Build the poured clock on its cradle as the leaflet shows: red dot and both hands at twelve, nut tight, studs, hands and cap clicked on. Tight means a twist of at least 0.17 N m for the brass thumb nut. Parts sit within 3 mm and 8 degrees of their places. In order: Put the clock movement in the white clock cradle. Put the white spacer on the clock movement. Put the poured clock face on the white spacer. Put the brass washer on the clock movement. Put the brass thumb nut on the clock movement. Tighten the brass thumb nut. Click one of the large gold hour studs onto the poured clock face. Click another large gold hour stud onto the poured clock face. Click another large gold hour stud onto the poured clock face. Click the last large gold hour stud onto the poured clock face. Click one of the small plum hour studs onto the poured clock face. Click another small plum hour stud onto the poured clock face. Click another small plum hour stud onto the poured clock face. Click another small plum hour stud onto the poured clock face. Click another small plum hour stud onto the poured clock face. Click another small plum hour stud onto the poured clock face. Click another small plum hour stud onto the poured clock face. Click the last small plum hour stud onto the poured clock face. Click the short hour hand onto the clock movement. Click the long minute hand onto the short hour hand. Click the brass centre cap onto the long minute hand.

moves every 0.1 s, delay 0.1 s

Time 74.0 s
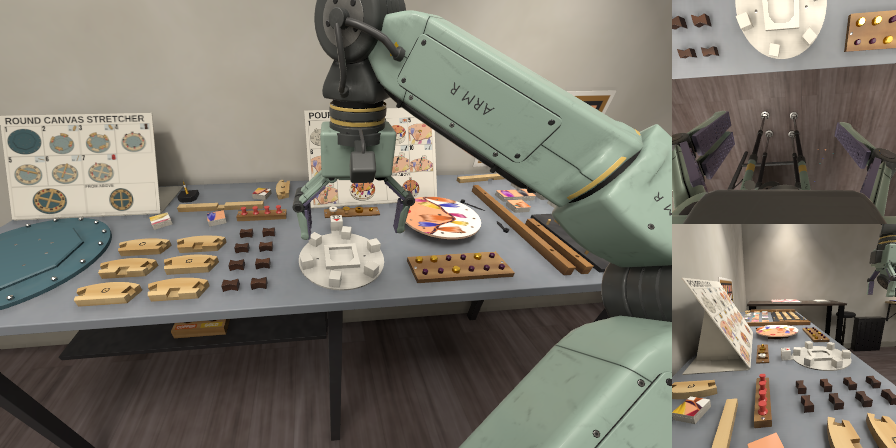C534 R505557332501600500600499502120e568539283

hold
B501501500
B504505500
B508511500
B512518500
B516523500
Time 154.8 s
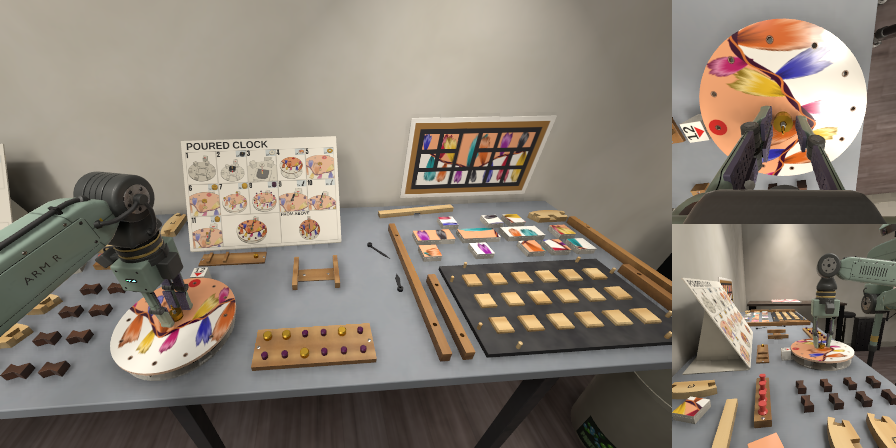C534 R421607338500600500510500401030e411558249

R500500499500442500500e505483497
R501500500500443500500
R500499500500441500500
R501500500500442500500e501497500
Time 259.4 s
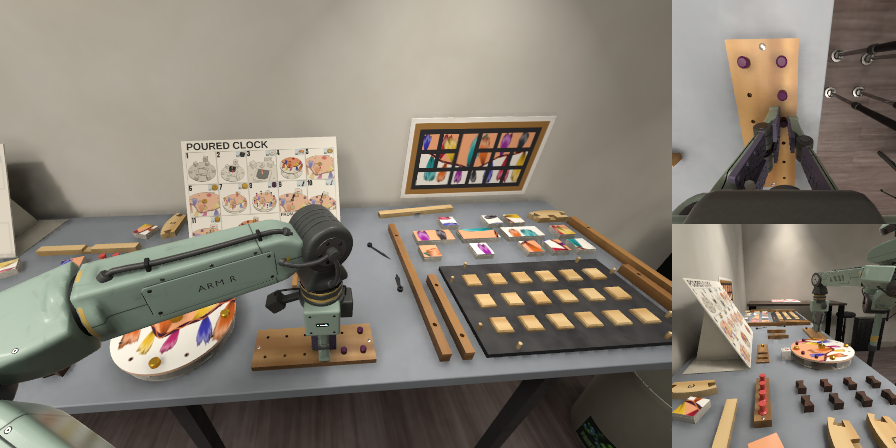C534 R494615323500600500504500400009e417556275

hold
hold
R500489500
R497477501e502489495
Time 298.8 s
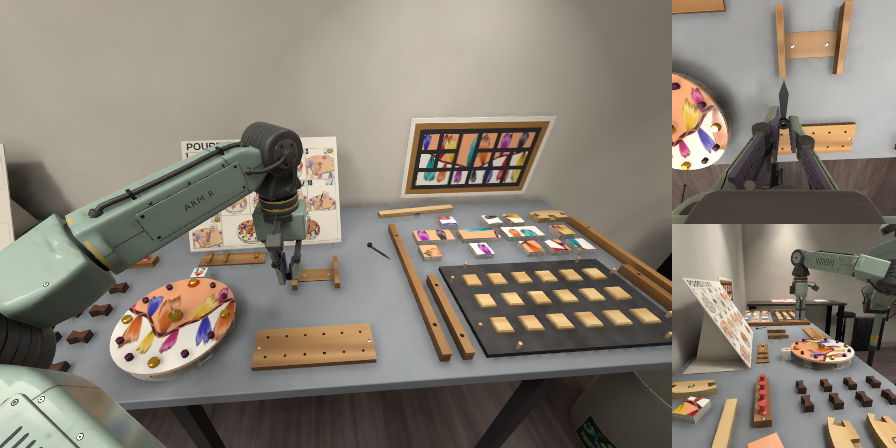C534 R470594349500600501600500502011e418555276

R445500488500499501500e489500464
R444500488500498501500e493491462
R444500487e494495465
R445500487500499500500e494502471
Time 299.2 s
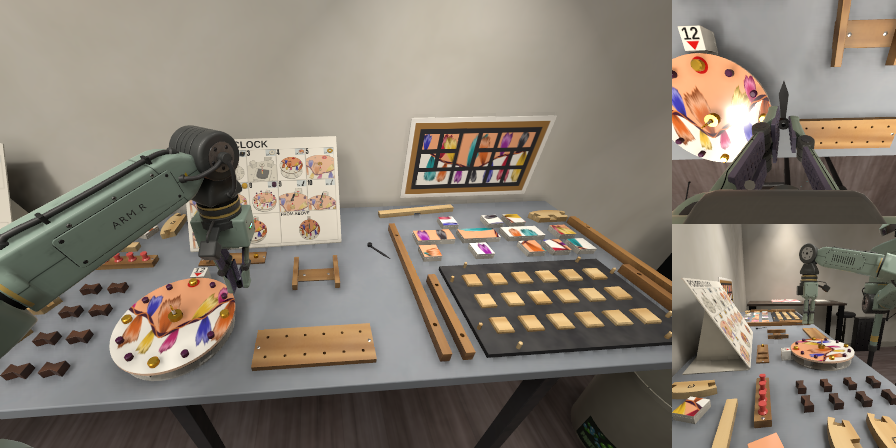C534 R447594344500600500600500505011e414554261

R446501488500499500500
R449501488
R462506491500499501500e497506485
R477511495e500497489
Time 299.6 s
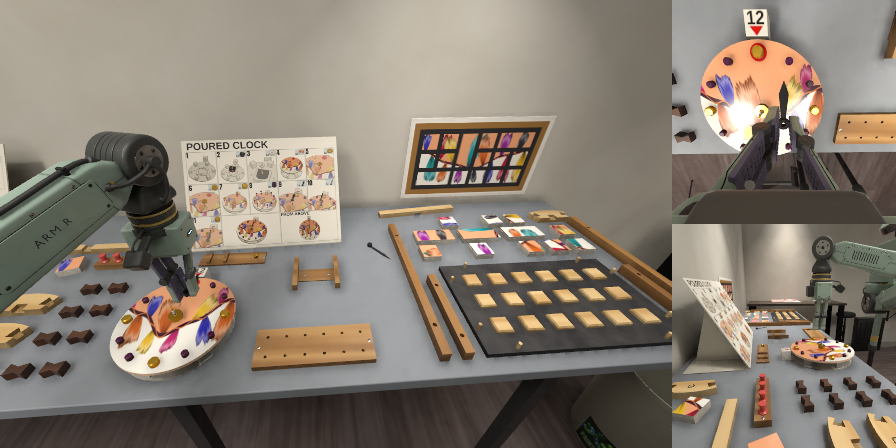C534 R425594339501600500600499506011e412558252

R489510498e502492493
R496504499e502491496
Re502493498
hold
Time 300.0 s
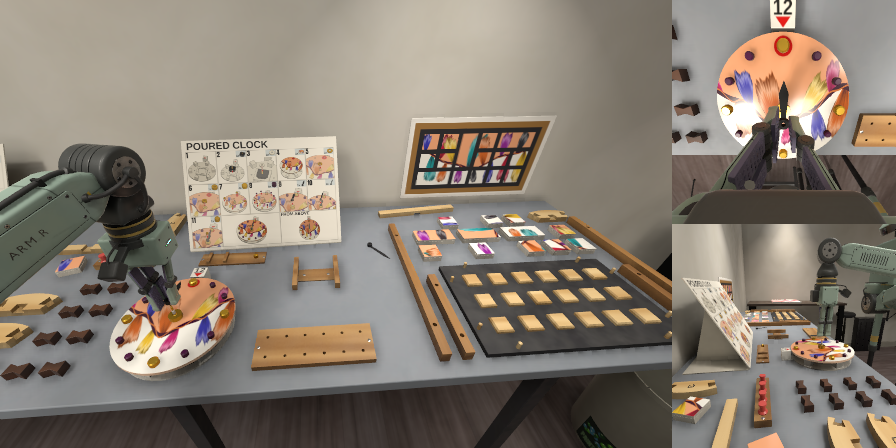C534 R421598338500600500600500506011e412555250

hold
hold
hold
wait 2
R499505501500499500500
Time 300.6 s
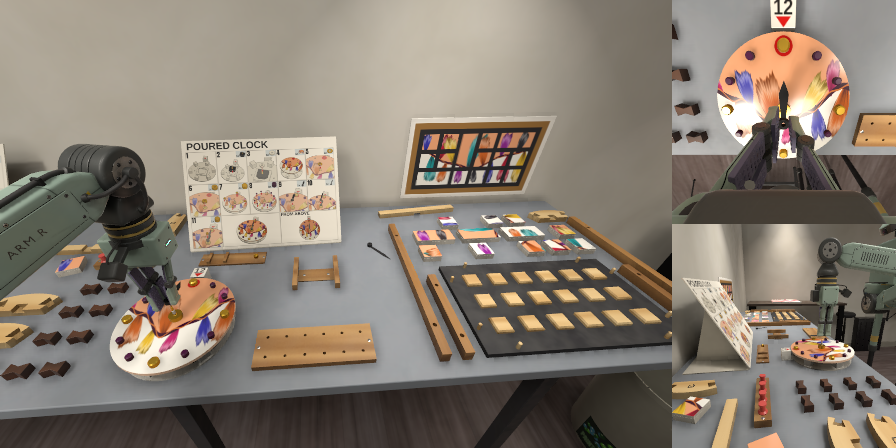C534 R421598338500600500600500506011e412554250

R499509502500498500500
R500513502
R500514501
R500513500
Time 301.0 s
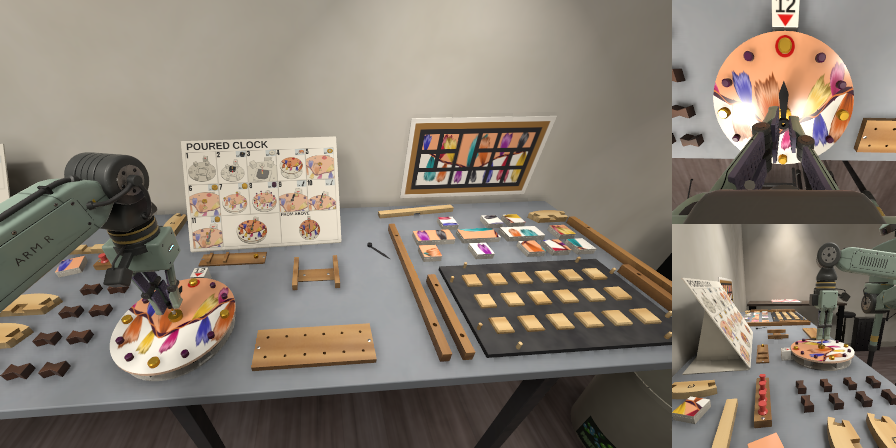C534 R421602339500600500600500508011e412557250

R500512500
R500506500
hold
hold
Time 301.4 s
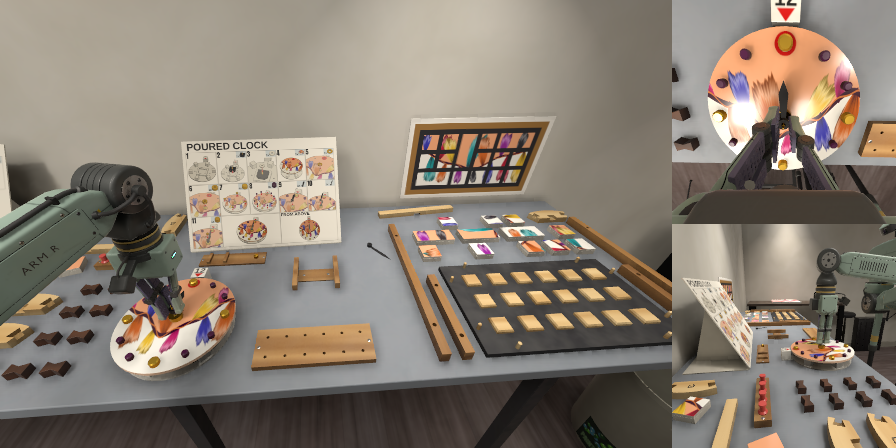C534 R421605339500600500600500508011e411558250

hold
R500502500
R500505500
R500507500
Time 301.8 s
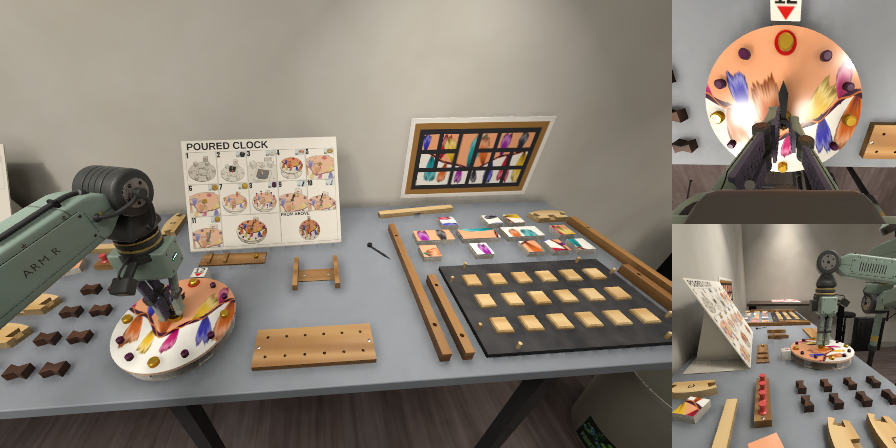C534 R421605339500600500600500508011e411559250

R500509500
R500510500
R500508500
R500506500
R500503500
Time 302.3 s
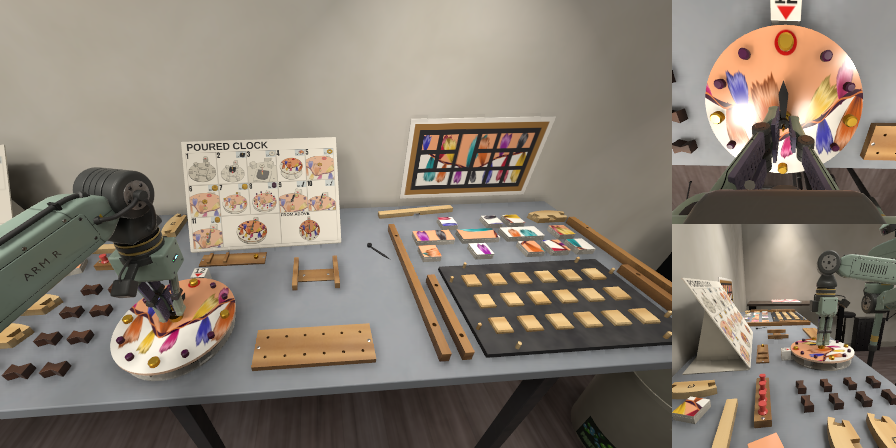C534 R421606339499600501600500508011e411559250

R500500500
R500497500
hold
R500497500
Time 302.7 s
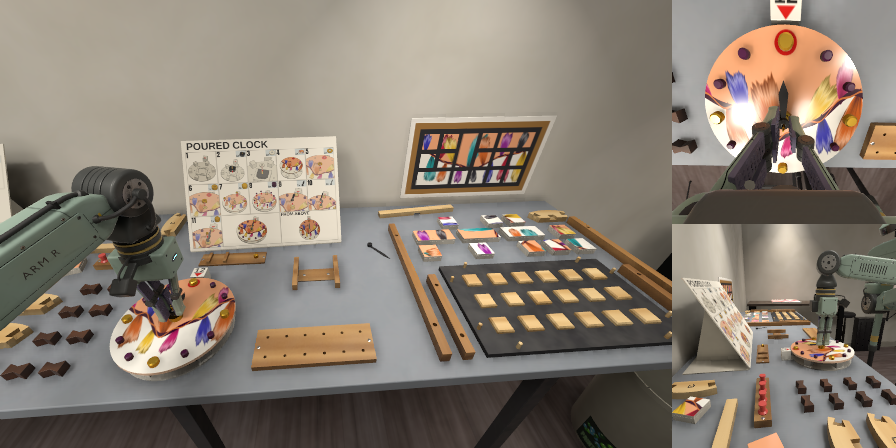C534 R421605339500600500600500508011e411559250

hold
hold
hold
R500501500
R500502500500500500513e501497500
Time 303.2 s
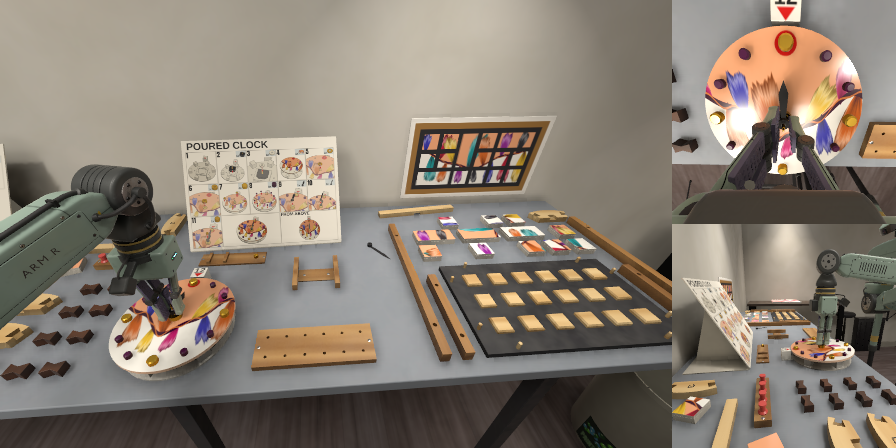C534 R421605339500600500600500508011e411559250

hold
hold
hold
hold
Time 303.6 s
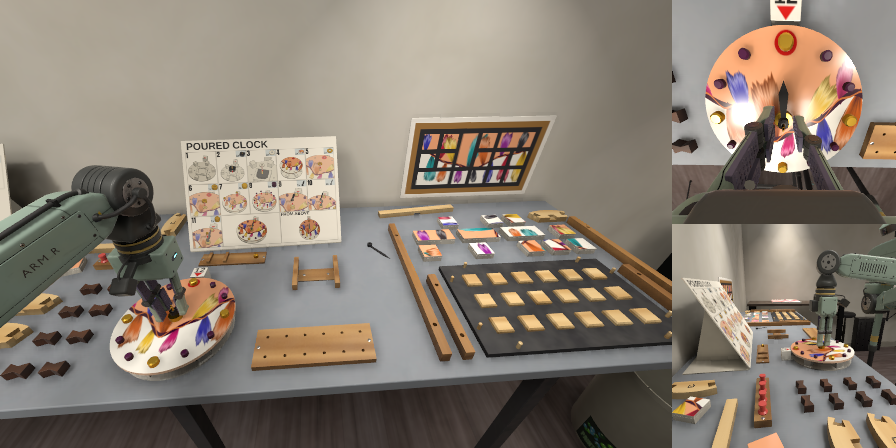C534 R421605339500600500600500508025e411558250

hold
R501487501500501500500
R503475502500502500500
R512476508500508500497
R521487514500515500500
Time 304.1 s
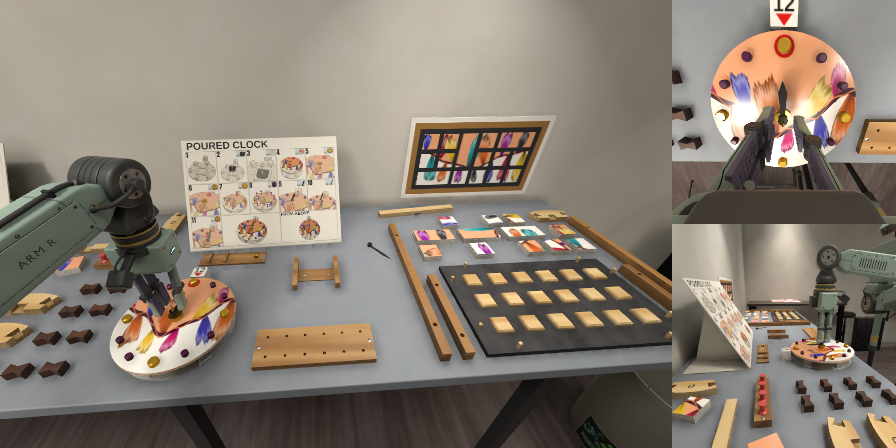C534 R422599339500600500600500506025e412555252

R527496519500520500500e503497523
R529499519500520500500e504497524
R529500518500520500500
R528500518500520500500
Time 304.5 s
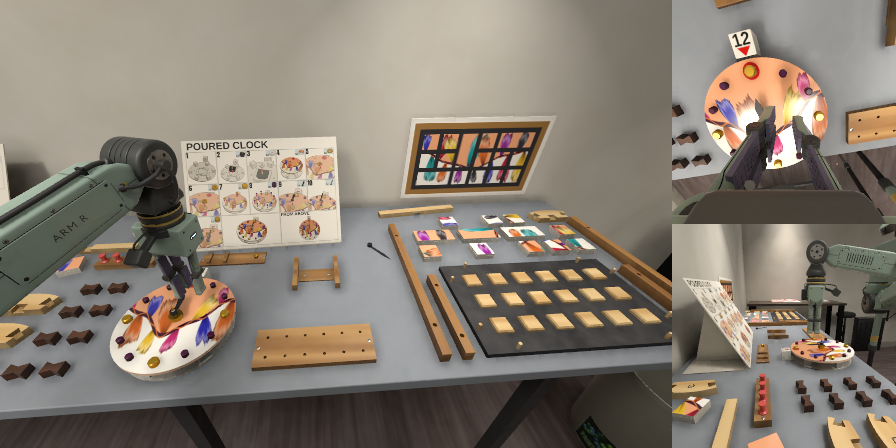C534 R433597347500600500598500479022e414555262

R528500519500520500500
R528500519500520500500
R528500518500519500500e507500524
R528500518500520500500e508499524
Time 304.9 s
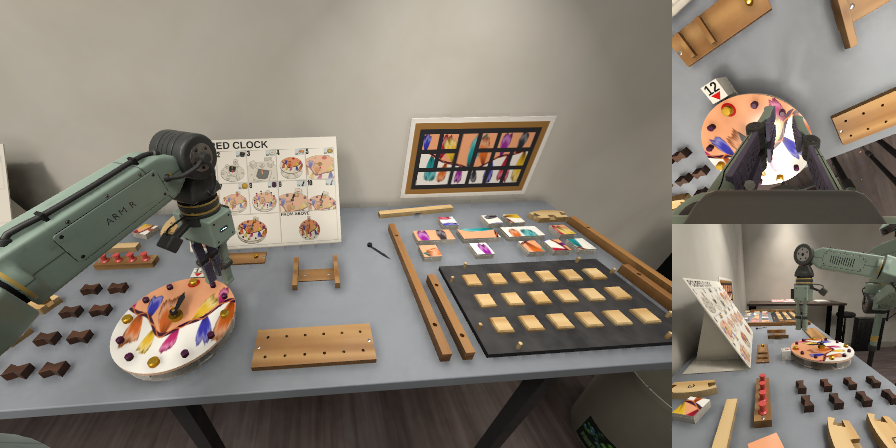C534 R444597354500600500587500451022e416556272

R527500518500519500500e509500524
R528501519500520500500e510502526
R528500519500520500500e511502526
R528500518501520499500e511502525
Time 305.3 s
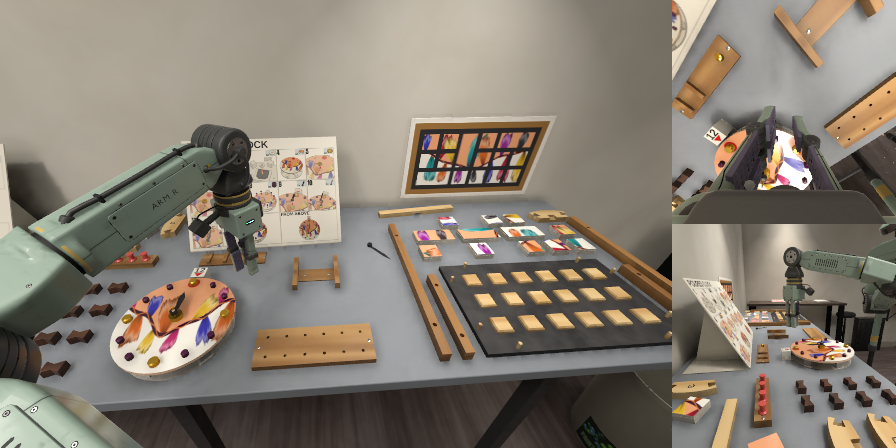C534 R456597362499600500570500429022e420556283

R527500518501519499500
R528500519500520500500
R528500519500520500500
R528500519500520500500
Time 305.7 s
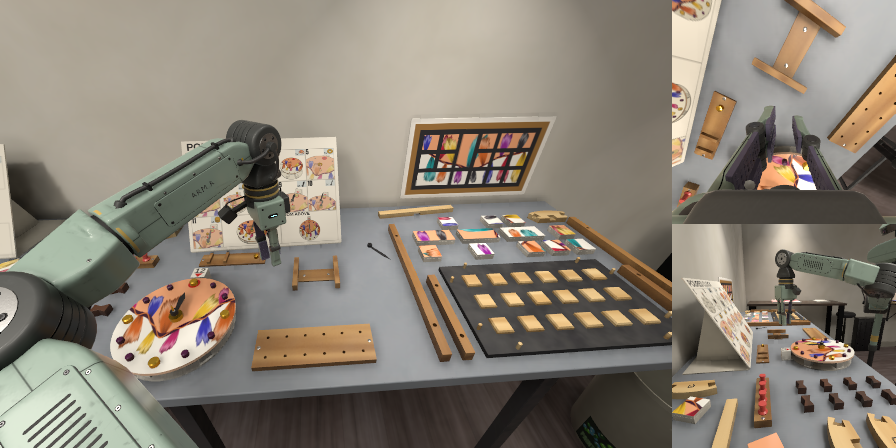C534 R468597369500600499547500412022e426558294

R528500518501519500500e517500523
R529501518501519500500e518499522
R528500518501519500500
R527500518500520500500
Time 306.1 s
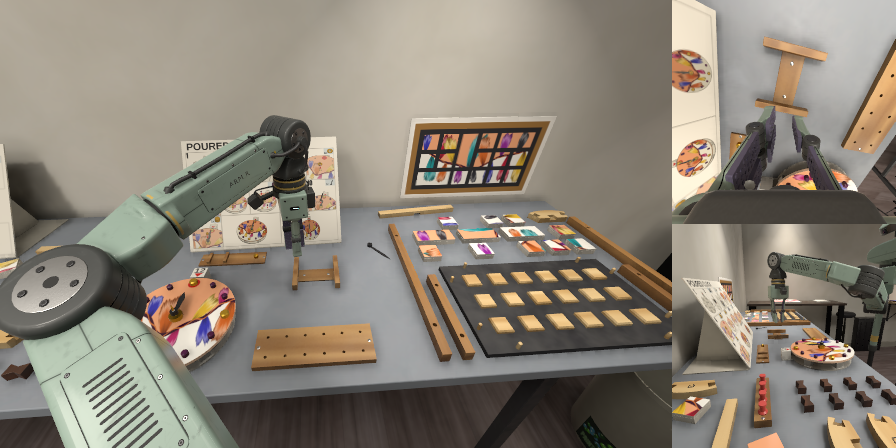C534 R478597376500600500524500403022e432558302

R527500518500520500500
R528501518500519500500
R528500518501519500500e523500520
R527500519501520500500e524499519
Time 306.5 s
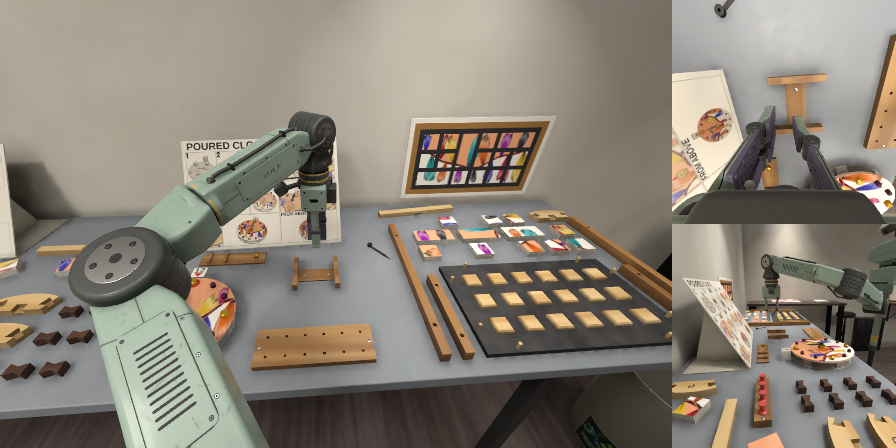C534 R491597384500600499493499400022e443559313

R528499519501520500500e526499519
R529500519500520500500e527501518
R528500518500520500500e528502518
R527500518500520500500e528501516
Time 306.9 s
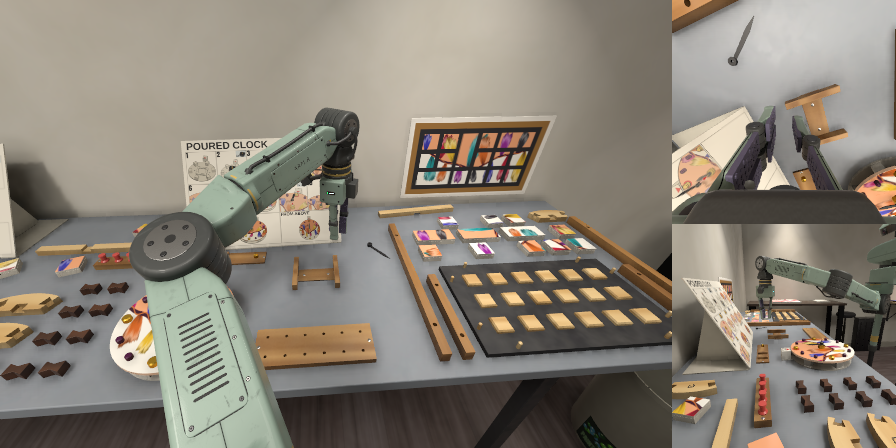C534 R503597392500600499465499407022e455559321

R528501518501519500500e529501515
R528500518501519500500e531500514
R528500519501520500500e533501514
R527501518501519500500e533502513
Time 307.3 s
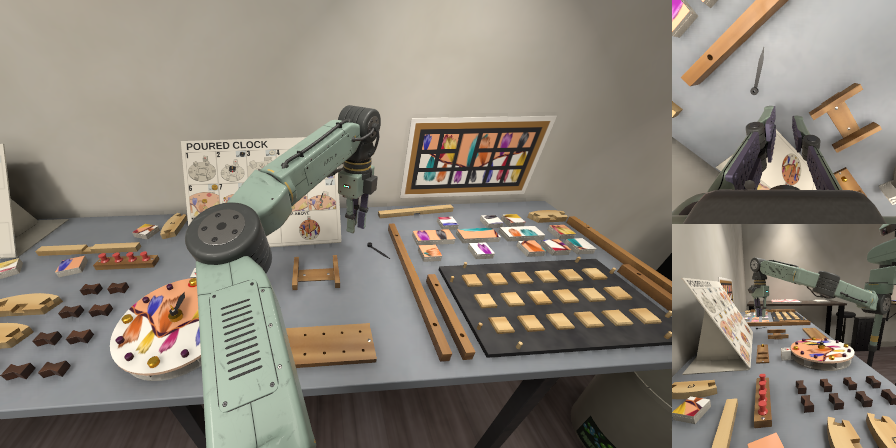C534 R514597400500600499440499420022e468559327

R525511516501517500500e528506511
R519522513500513500500e520511508
R510528508500508500500e507513504
R503527502
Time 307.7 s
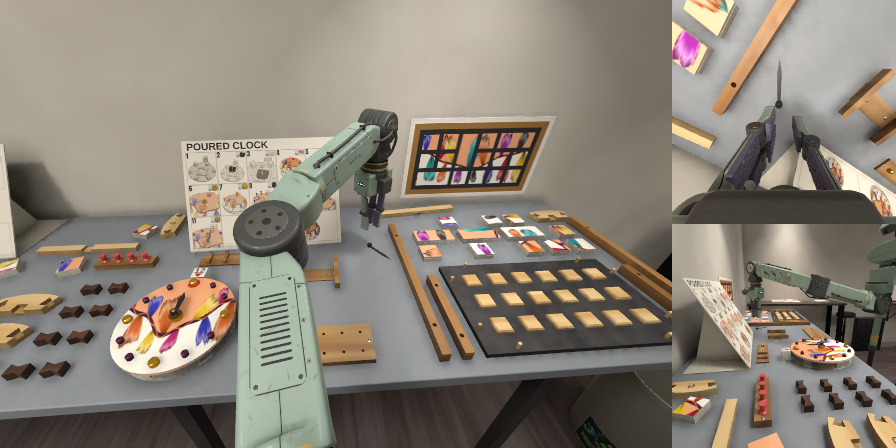C534 R523603406500600499423499436022e478563331

R500517500
R500507500
hold
hold
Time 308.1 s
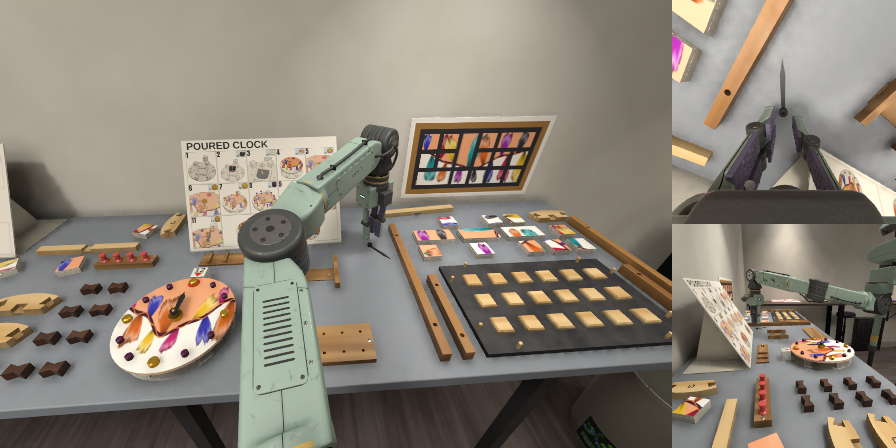C534 R524609406499600500423499436022e476565331

hold
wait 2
R500510500500499500500
R500519499500498500500
R500522499
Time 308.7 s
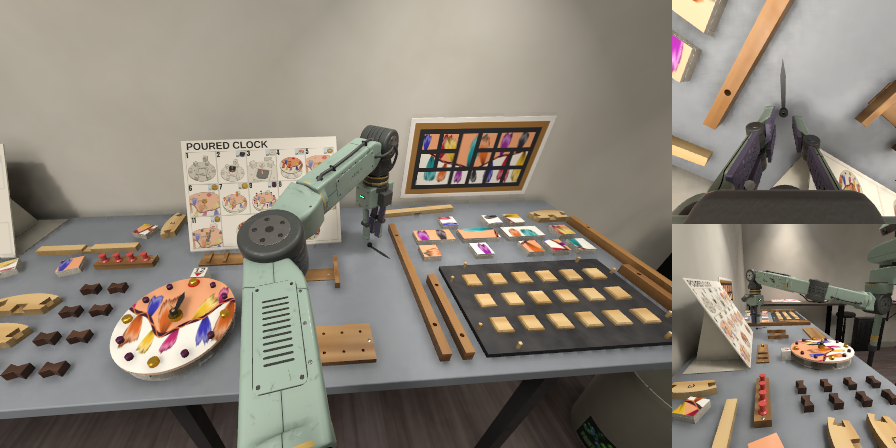C534 R524611406499600500423499436022e475567332

R500517500
R500509500
R500503500
hold
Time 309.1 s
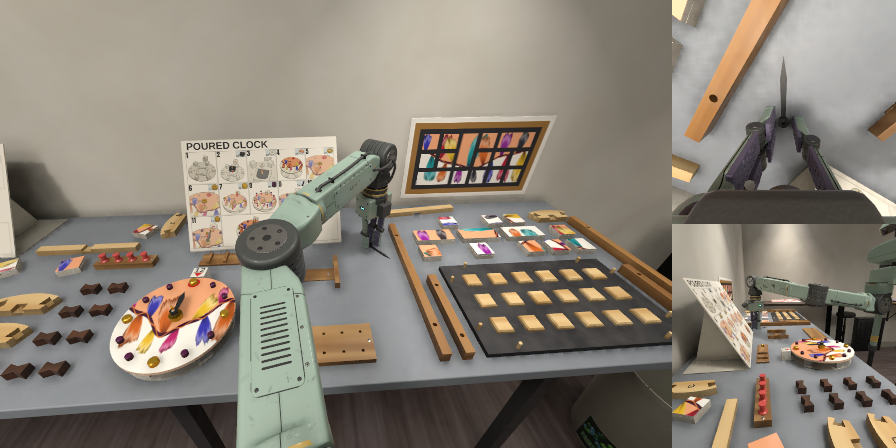C534 R524617406500600500424499435022e474570332

R500500500500500500479
hold
hold
hold
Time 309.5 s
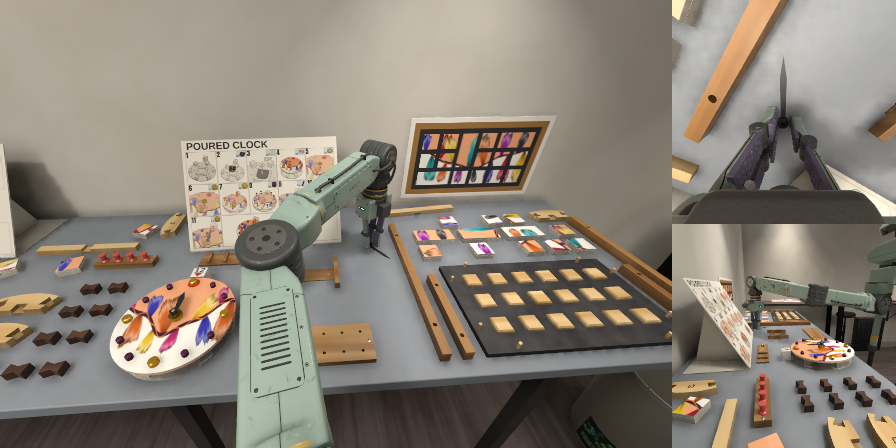C534 R524617406500600500424499435012e474570332

hold
hold
hold
hold
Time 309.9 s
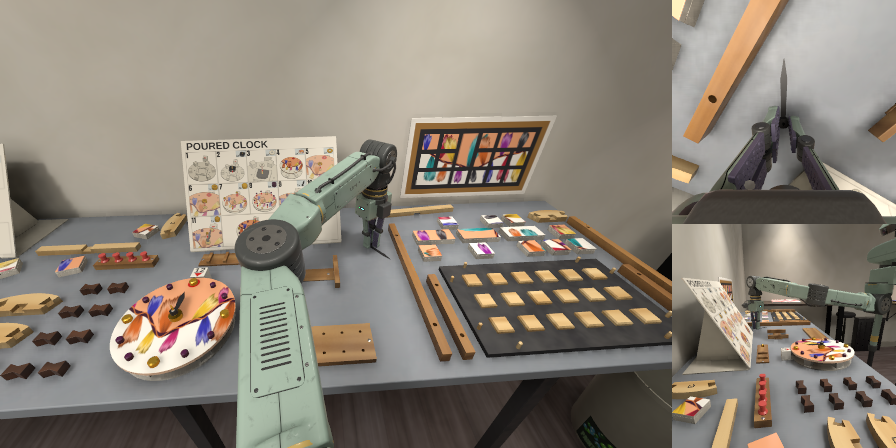C534 R524617406500600500424499435011e474570332

hold
hold
R500486500
R500470500e505482498
R500454500e510475498
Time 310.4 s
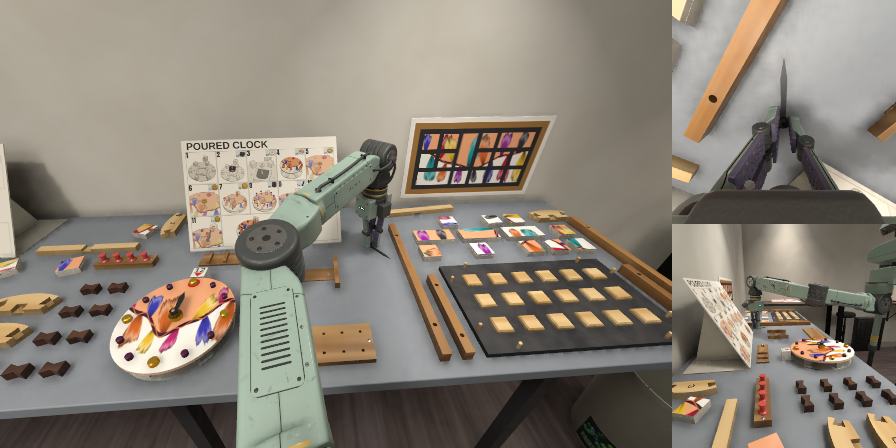C534 R524614406500600500424500435011e475567331

R498448499500498500500e511472496
R490458493500493500500
R481472487500486500500
R473488483500482500500
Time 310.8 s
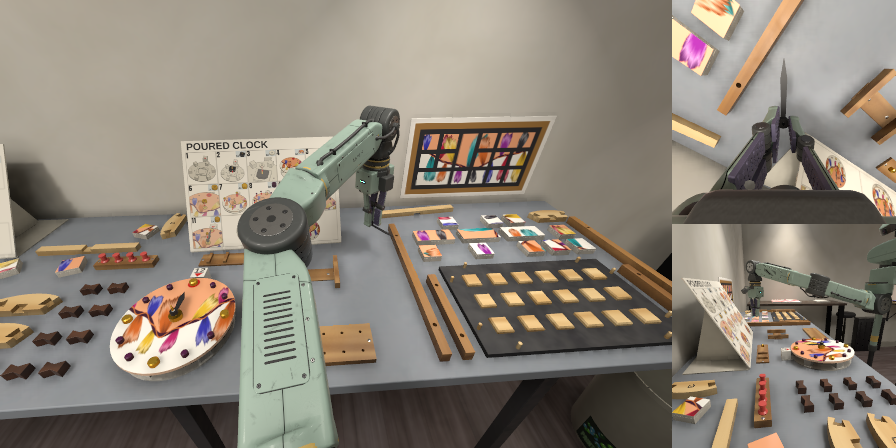C534 R521596404500600500428500430011e474558329

R472497482500481500500
R471500481499480500500
R471500481499480500500e468498485
R472500482499480499500e469497483
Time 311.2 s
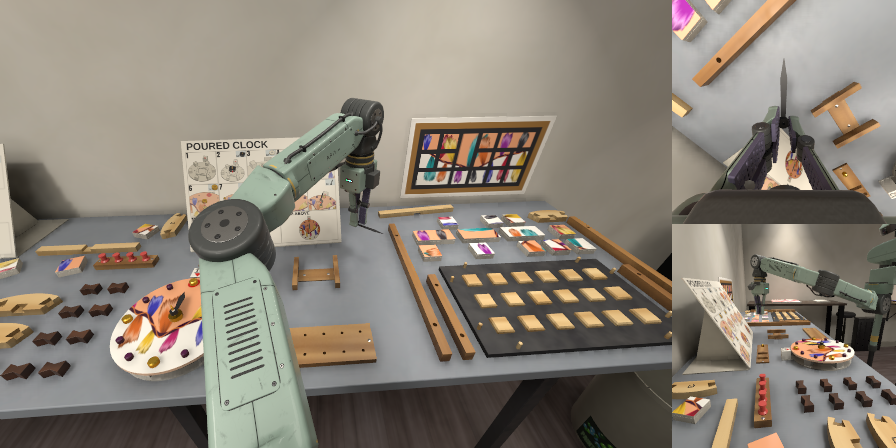C534 R509594396500600501451500413011e460558323

R472500481499480500500e470496481
R472500481499480500500
R471500481500480500500
R471500482500480500500
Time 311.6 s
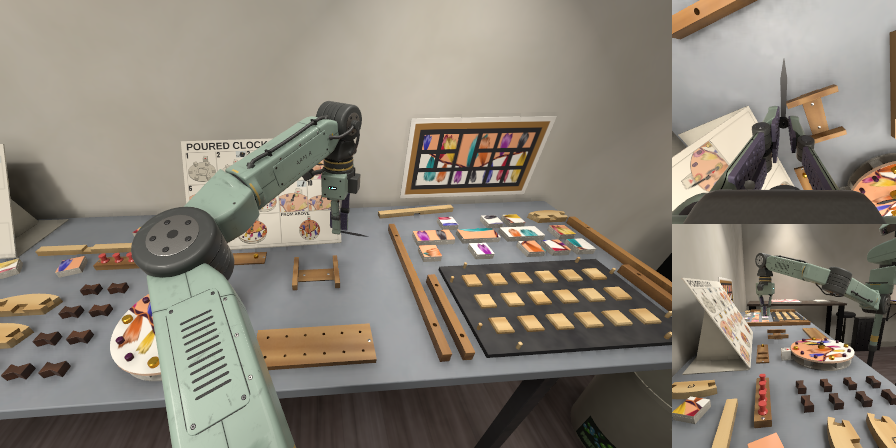C534 R498594389500600500478500403011e447557315

R471500482499481500500
R472500481499481500500
R472500481499480500500e478497478
R472500481500480500500e478495475
